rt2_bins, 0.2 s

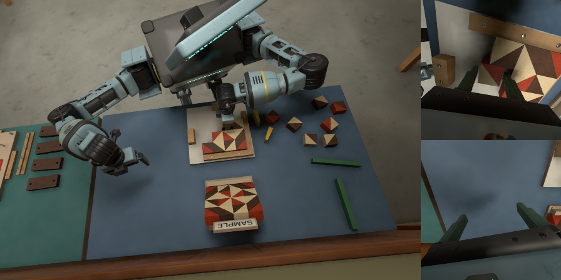R 457 -382 171, -1 0 -100, 0 100 0, 110. L 351 36 54, 0 0 -100, 97 -23 0, 55. Base. Camera 784 -106 937, -39 5 -92, 32 94 -9

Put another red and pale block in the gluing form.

0 128 128 128 128 128 128 0 128 128 128 128 125 128 111 128 128 128
